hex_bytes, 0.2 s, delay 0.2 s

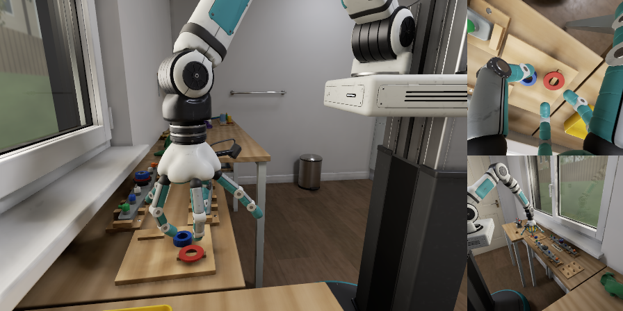R -75 231 408, 0 100 0, -28 0 -96, 62, tips 0 -39 146, 112 -37 129, 23 31 146, -23 31 146, -113 -37 129. Base. Camera 300, 0 25 97, 100 0 0

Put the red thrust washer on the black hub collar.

80F8288228008008009C9800800800800800800800800800800800800800800800800800800
